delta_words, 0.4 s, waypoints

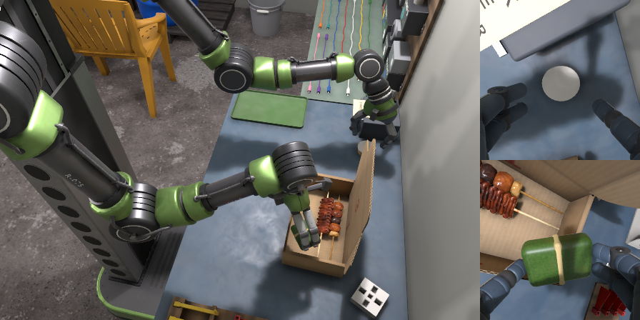R 119 786 393, 23 90 -38, 20 -42 -89, 67, tips 0 -43 145, 12 41 146, -12 41 147. L 355 827 719, 0 100 0, 73 0 -68, 69, tips 0 44 145, 12 -43 146, -12 -42 146. Base. Camera 1684, -3 79 61, 100 4 0

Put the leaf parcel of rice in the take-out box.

R right 31 down 11 away 114 tipaway 17 cw 28 tipleft 11 close 15t500509499i500493499m500495499 L right 0 open 1t500500500i500500500m500500500 B500500500
